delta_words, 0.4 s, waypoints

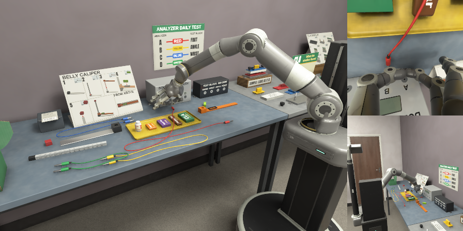R -44 557 1321, -37 87 33, -88 -21 -44, 0, tips 0 -9 154, 30 94 176, 0 7 160, -30 95 176. Base. Camera 604, 0 43 90, 100 1 0

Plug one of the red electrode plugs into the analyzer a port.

R right 36 down 4 away 2 tipaway 2 cw 9 tipright 3 open 28t500481503i500526484m500519500r500530481 B500500500
